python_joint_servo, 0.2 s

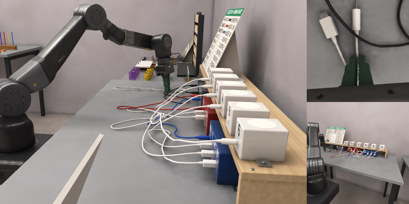R joints -49 58 43 -9 76 72, 590 464 13, 14 -6 -99, -36 -93 0, 3. Torso joints 299. Base. Camera 642 -938 362, -8 96 -28, 100 9 1
arm.servo_j([-0.857, 1.020, 0.752, -0.149, 1.320, 1.257])
arm.gripper.move(0.003)
torso.move(0.299)
base.move(0.000, 0.000, 0.000)

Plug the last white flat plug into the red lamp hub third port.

arm.servo_j([-0.857, 1.022, 0.752, -0.148, 1.317, 1.257])
arm.gripper.move(0.000)
